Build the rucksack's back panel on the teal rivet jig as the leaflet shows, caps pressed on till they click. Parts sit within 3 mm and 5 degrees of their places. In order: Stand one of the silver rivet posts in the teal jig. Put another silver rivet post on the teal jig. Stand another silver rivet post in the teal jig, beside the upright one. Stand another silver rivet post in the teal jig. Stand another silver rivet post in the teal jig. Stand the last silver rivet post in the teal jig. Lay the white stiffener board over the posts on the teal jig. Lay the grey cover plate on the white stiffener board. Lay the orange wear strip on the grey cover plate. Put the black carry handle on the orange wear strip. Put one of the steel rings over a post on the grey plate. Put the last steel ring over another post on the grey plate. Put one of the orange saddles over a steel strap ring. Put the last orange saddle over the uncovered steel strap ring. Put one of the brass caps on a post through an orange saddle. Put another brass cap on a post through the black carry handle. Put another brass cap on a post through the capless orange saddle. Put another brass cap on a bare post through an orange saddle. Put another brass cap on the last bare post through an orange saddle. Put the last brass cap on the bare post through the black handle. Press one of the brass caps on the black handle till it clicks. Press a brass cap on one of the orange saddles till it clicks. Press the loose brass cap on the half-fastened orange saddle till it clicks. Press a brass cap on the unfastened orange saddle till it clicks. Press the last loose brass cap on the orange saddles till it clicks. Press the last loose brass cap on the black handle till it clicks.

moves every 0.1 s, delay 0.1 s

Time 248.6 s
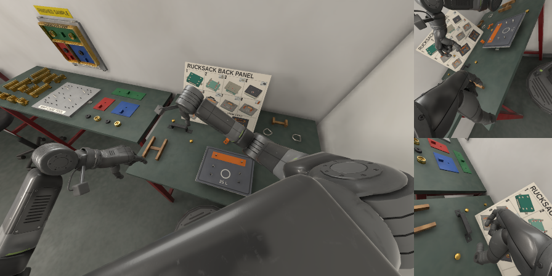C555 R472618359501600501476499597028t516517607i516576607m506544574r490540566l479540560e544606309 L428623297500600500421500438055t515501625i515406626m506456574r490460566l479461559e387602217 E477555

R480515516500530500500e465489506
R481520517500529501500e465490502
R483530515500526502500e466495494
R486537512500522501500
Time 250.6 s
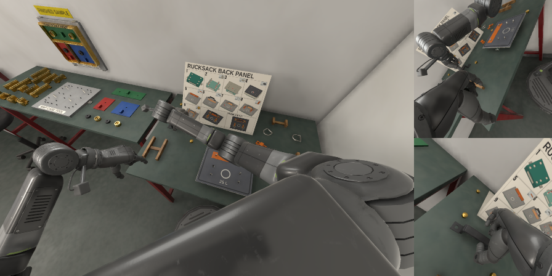C555 R462639368500600500528500596028t516517607i516576607m506544574r490540566l479540560e525603307 L428623298500600500421500438055t515501625i515406626m506456574r490460566l479461559e387602217 E477555

R503511500499503500500
R503515499499503500500
R502513499
R501509499 L502499499
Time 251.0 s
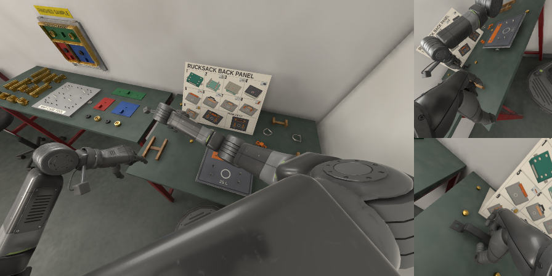C555 R463644368500600499531501595028t516517607i516576607m506544574r490540566l479540560e524604305 L428623298500600500421500438055t515501625i515406626m506456574r490460566l479461559e387602217 E477555

R501505500
hold
hold
hold
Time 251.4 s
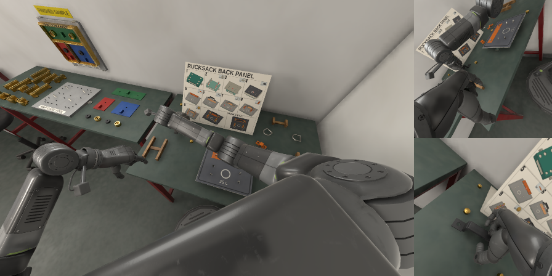C555 R462646368500600499531501595028t516517607i516576607m506544574r490540566l479540560e524604305 L429623297500600500421500438055t515501625i515406626m506456574r490460566l479461559e387603217 E477555

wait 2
Rt501506500i501495500
Rt501511500i501489500
Rt501511500i501488501
Ri501488501
Rt501504500i501495500
